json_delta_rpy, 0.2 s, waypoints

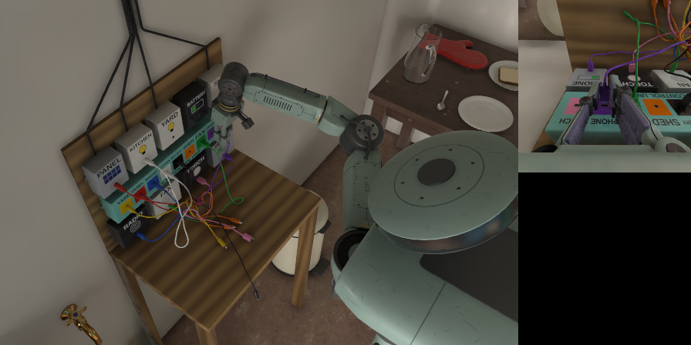R 784 -185 203, 22 0 -98, -1 100 0, 15. Base. Camera 81 568 1250, 39 -51 -77, -80 -60 0

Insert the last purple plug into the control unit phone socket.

{"arm": {"position": {"x": 5.3, "y": 0.4, "z": 0.5}, "rotation": {"roll": -0.1, "pitch": 0.0, "yaw": 0.0}, "grip": 0.00}}
